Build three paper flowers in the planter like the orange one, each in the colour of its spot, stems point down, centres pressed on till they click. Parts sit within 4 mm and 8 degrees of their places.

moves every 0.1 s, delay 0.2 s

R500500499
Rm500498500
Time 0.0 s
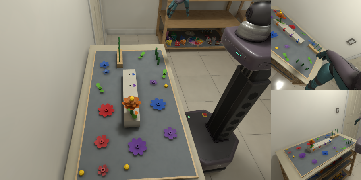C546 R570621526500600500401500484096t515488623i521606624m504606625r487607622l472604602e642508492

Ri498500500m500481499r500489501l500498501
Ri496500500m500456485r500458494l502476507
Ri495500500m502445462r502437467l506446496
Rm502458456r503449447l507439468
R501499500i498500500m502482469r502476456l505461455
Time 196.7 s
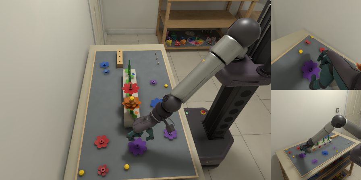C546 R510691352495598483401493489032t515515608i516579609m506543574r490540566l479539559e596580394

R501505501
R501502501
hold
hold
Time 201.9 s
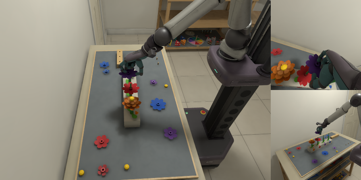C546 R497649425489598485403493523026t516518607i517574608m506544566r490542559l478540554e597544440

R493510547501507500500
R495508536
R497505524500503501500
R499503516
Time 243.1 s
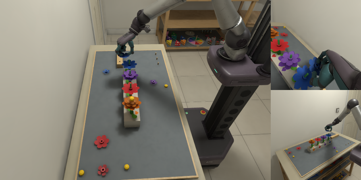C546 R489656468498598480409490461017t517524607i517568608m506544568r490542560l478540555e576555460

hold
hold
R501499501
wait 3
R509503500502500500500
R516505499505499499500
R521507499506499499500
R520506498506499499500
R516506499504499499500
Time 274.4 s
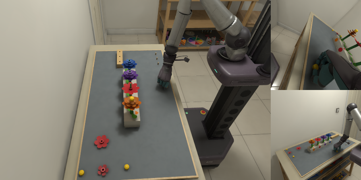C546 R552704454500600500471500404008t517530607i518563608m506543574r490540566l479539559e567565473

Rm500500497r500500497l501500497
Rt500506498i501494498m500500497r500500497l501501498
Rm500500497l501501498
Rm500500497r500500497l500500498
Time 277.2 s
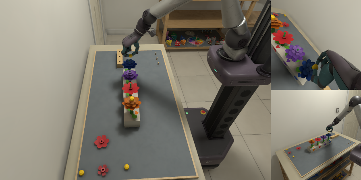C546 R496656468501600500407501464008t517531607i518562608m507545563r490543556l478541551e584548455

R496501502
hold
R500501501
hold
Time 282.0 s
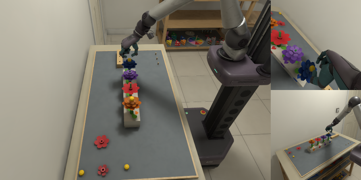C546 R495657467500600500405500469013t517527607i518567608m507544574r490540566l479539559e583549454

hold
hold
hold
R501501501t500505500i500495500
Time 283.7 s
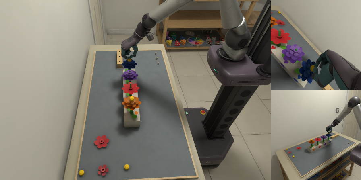C546 R495660467499600500405500469000t518537606i519551608m507544575r490540566l479539559e582550455

R501507501t500504500
R501508500t500501499i500498499m500500499
R502509500t501504498i501495498m500500497r500500497l500501498
R503510500t501506497i501492497l501500497
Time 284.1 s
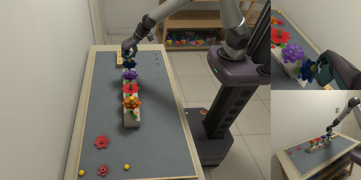C546 R495661468499600500405499470000t517540606i519552607m507544575r490540566l479539559e581551455

Rm500500497r500500497l501501497
Ri501494498m500500497r500500497l501501498
Rm500500497l501500498
Rm500500497r500500497l500500498
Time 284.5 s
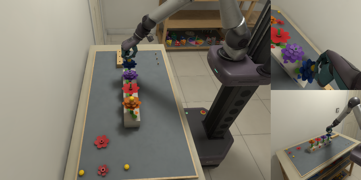C546 R495662468499600500405499470000t517540605i520551606m507544571r490540563l479540556e581551455

hold
R502508500m500500498l500500498
R502505500t501502499i500499500m499500500r500501500l501500500
R502501500t501494502i499509501m499500502r500500502l500500503
R502498500t500488502i498515502m500500502r500501505l500499504
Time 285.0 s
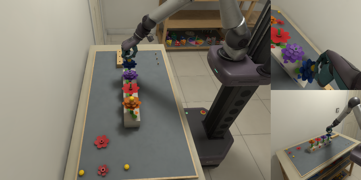C546 R495662468499600500405499470000t517540605i520551606m507544567r490540559l479540553e581551455

R501494500i498516503m500500502
R501491499t499488502m500500502r500500504l500500502
R501487499t500494501i499503500m500500505r500500502l500500502
R501481498t500498500
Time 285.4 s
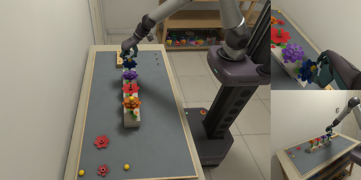C546 R495660467500600500405500469012t517528606i518567608m506544570r490541564l478539558e582550455

R501476494500501500500t500501500r500500501
R499473481500503500500m500500501
R498475467500506499500t500501500
R497483453500509499500e516496468
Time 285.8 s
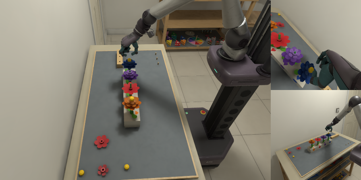C546 R495653465499600500404499471014t517526607i517567608m506544574r490540566l478539559e586548451

R496491445500510500500
R496499443500511500500
R496504445500510500500
R497507452500509500500
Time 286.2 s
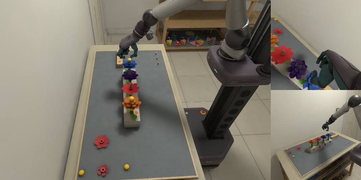C546 R493648446500600500402500482013t517527607i517567608m506544574r490540566l478539559e591547438

R498507460500508500500
R499505471500506500500
R499504480500504500500
R499502490
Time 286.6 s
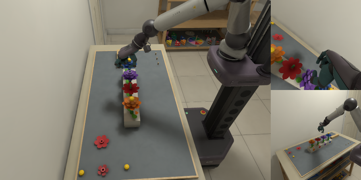C546 R492651432501600500400501492013t517527607i517567608m506544574r490540566l478539559e593551426

R500501497
R501500500
hold
hold
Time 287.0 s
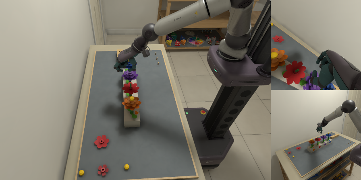C546 R491652427501600500400501494013t517527607i517567608m506544574r490540566l478539559e593554420

B500502500
B500509500
B501518500
B501528500
B501537500
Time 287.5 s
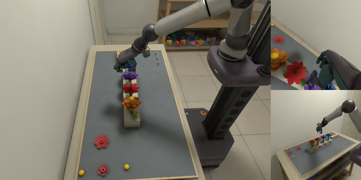C546 R492652424501600500400501494013t517527607i517567608m506544574r490540566l478539559e594554417

B501545499
B502551499
B502556500
B502561500
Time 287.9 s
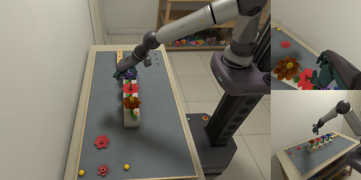C546 R492652406501600500400501494013t517527607i517567608m506544574r490540566l478539559e594554398

B502564500
B502566499
B502567499
B502566499
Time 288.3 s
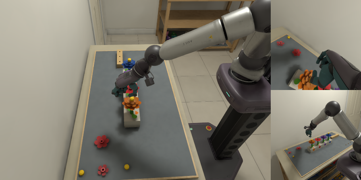C546 R493652381501600500400501494013t517527607i517567608m506544574r490540566l478539559e594554378

B502563500
B502559500
R501499502 B502555500
B501549500
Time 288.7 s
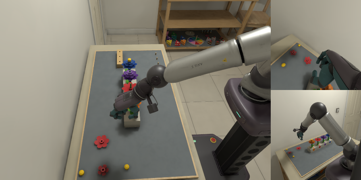C546 R493652350501600500400501494013t517527607i517567608m506544574r490540566l478539559e595554343

B501541500
B501533500
B501524500
B501515499
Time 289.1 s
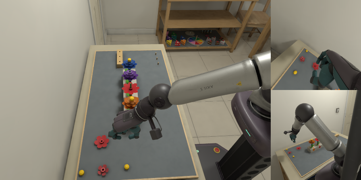C546 R494652331501600500400501494013t517527607i517567608m506544574r490540566l478539559e596554324

hold
hold
hold
hold
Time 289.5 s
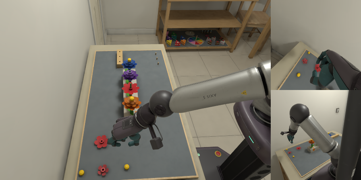C546 R494652328501600500400501495013t517527607i517567608m506544574r490540566l478539559e596554321

hold
hold
hold
hold
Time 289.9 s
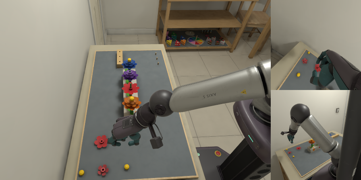C546 R494652328501600500400501495013t517527607i517567608m506544574r490540566l478539559e596554320

R501503501
R501508501
R502518502
R502527503
R502538503
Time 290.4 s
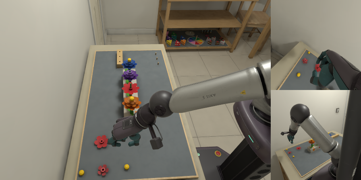C546 R494653328501600500400501495013t517527607i517567608m506544574r490540566l478539559e595555320

R502547502e473510517
R502555502500500501500e465512528
R502559503
R502556503
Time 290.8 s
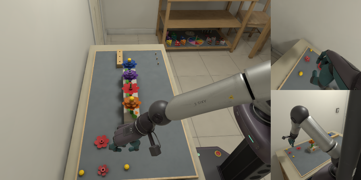C546 R494668328501600500400501494013t517527607i517567608m506544574r490540566l478539559e585559326

R502550502
R501539500
R501530499
R500519499
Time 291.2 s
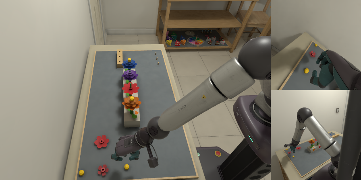C546 R494689329500600501400500495013t517527607i517567608m506544574r490540566l478539559e570565344

R500511500
hold
R501502500
hold
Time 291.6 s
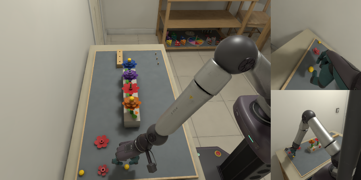C546 R494696329500600500400500495013t517527607i517567608m506544574r490540566l478539559e566569349

hold
hold
R503506501499500500500
R504512501e492510510
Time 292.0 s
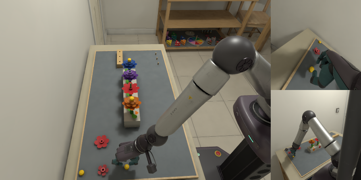C546 R494696329500600500400500495013t517527607i517567608m506544574r490540566l478539559e566570349

R504517501e490513511
R502516501e490514508
R501512501
R501507500
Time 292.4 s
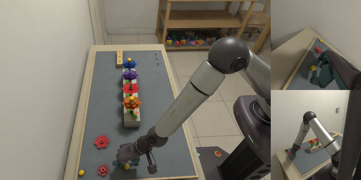C546 R495701329500600500400500495013t517527607i517567608m506544574r490540566l478539559e563574353

R501503500
hold
hold
hold
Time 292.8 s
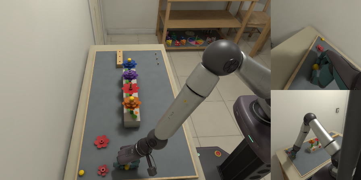C546 R495704328500600500400500495013t517527607i517567608m506544574r490540566l478539559e562575354

Rt501505500i501495500
hold
Rt500504500i500495500
Rt500500499i499500500
Ri500498499m500500499r500500499
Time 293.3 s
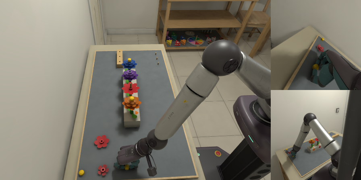C546 R495704328500600500400500495008t518530607i518563608m506544574r490540566l478539559e562575354

Rt500502498i501496498m500500497r500500497l501500498
Rt500504498i501494497
Rm500500497r500500497l501501497
Rt501506498i501494498m500500497r500500497
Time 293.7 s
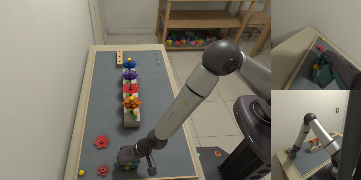C546 R495704328500600500400500495007t518530606i518562607m506544572r490540564l479539558e562575354

Rm500500497r500500497l501500498
Rm500500497r500500497l500500498
R501498501t500505498i501493497m500500497r500500497l500500498
R501496501
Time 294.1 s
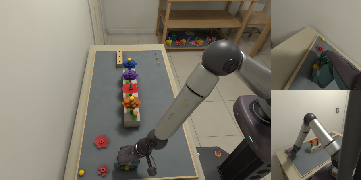C546 R495704328500600500400500495007t518531606i518562608m506544569r490540561l479540555e562575354

R501493501m500500497r500501497l500501498
R501486502
R501476503
R501464506m500501498r499501499l500501499
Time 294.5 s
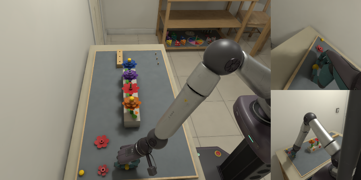C546 R495701329500600500400500495007t518531606i518562608m506544565r490541557l479541552e563574353

R501454511e529467475
R501447519500501500500
R501445528r500501499l500500499
R501447537500502500500
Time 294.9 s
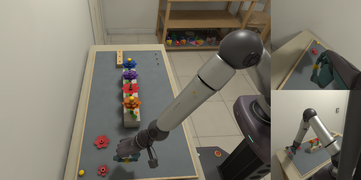C546 R495689331500600500400500495008t518531606i518562608m506545563r490542557l478542552e569566350

R501452546500502500500
R501457552500502500500
R501463556500502500500
R502468559500503500500e510488519
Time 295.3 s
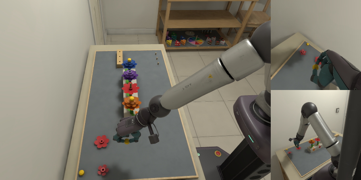C546 R495668347500600499400500497008t518531606i518562608m506545563r490543556l478542551e583553343

R501473561500503500500e507491522
R501476563500503500500e503494524
R501480564e500497524
R501483565500503500500e498499525
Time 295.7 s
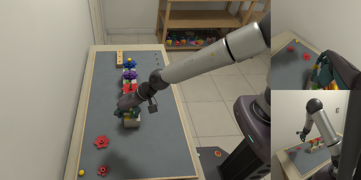C546 R495659366500600499400500500008t518531606i518562608m506545563r490543556l478542551e586550348

R501486565500503500500e495502525
R501488565500503500500e493504526
R501490566500503500500e491506526
R501493566500503500500e489509528
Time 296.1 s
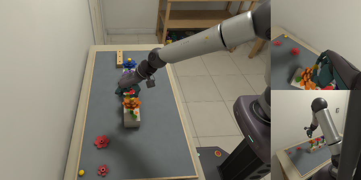C546 R495653392500600499400500504008t518531606i518562608m506545563r490543556l478542551e585549359

R502496566501503500500e488512529
R502498566501503500500
R502500566500503500500
R501503563500503501500
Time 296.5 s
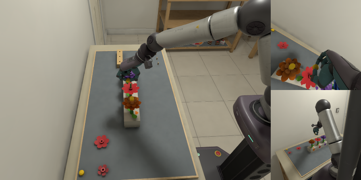C546 R495651413500600500400500507008t518531606i518562608m506545563r490543556l478542551e582552367

R501506558
R501507547500502500500
R501507534
R501507521
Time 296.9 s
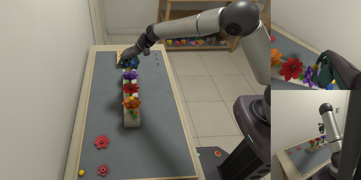C546 R495652436500600500401500510008t518531606i518562608m506545563r490543556l478542551e577559378

R501506513501501501500
R501505508e499503509
R501504504
R501503501500500500500
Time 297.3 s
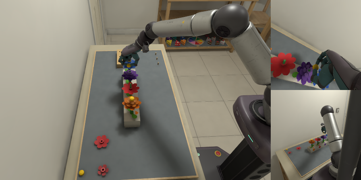C546 R495655444500600500401500512008t518531606i518562608m506545563r490543556l478542551e574563385

hold
hold
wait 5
R503502498
R504505495
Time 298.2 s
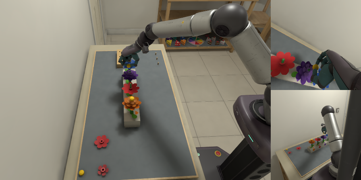C546 R495656444500600500401500512008t518531606i518562608m506545563r490543556l478542551e574564386

R505508494501500500500
R505507494
R504506495
R503504497
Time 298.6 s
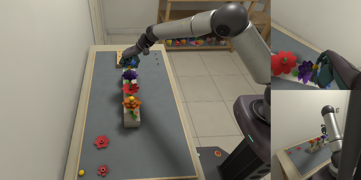C546 R496659443500600501401500512008t518531606i518562608m506545563r490543556l478542551e575563385

hold
hold
hold
R501500499
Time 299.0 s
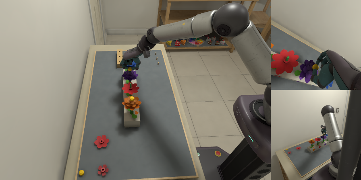C546 R497660442500600501401500512008t518531606i518562608m506545563r490543556l478542551e575563385

R501501499
R500503499
R500504499t499505498i502493496r500501500
R501505500
R501505500
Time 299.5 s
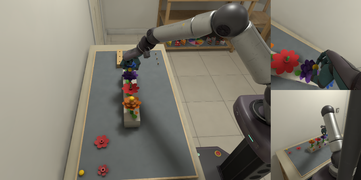C546 R497661442500600501401500512008t518531606i518562608m506545563r490543556l478542551e574564385

R502505500
hold
hold
hold
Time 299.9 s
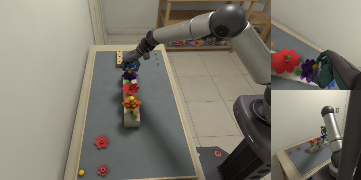C546 R497663442500600501401500512007t517531606i519562608m506545563r490543556l478542551e574564386

Rt500504498i500494497
Rt500501499i500498499
Rt500499500i500501500
Rt500497500i501503500
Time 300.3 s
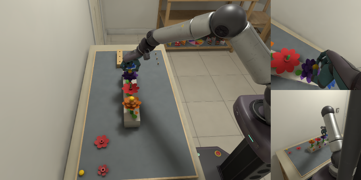C546 R497663442500600501401500512008t517531606i518562608m506545563r490543556l478542551e574564386

Rt500496501i500503500
Rt500497500
Rt500499500i499502500m500499504r500499502l500499501
Rm500500506r500498506l501498505
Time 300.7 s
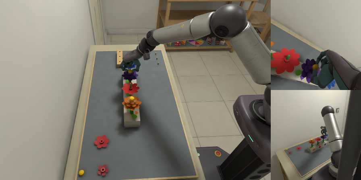C546 R497663442500600501401500512012t517528607i519565608m506545563r490543556l478542551e574564386

R500498499m500500506r500499504l500499504
R500495500m500500506r500498506l501498504
R501492500m500499505r500499505l501499504
R501488501m500499504l501499504
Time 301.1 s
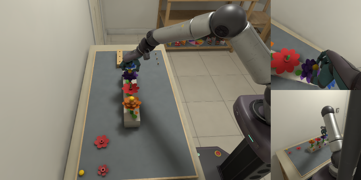C546 R497663442500600501401500512013t517527607i518567608m506544569r490542561l478540555e574564386

R501486500
R500487500r500500501
R501489500
R501493500
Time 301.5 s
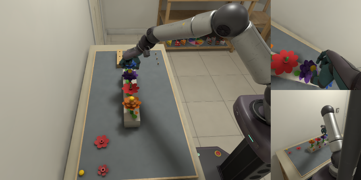C546 R496658442500600501401500512013t517527607i518567608m506543574r490541565l479539559e575563385

R501495500499500500500
hold
hold
hold
